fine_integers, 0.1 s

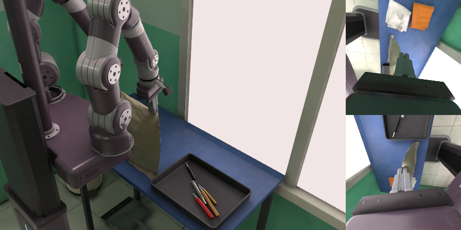R 297 -121 304, 16 5 -99, -97 -18 -17, 1. L 298 95 302, 16 -7 -98, 99 2 16, 2. Base. Camera -444 -913 1041, 60 56 -58, 69 -72 1
29736,-12069,30449,-23073,19104,-1381,142,29770,9539,30203,20950,21178,972,150,0,0,0

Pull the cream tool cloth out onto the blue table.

32455,-12121,29084,-23177,19179,-1376,0,32481,9465,28837,21007,21221,1050,0,3,4,-2
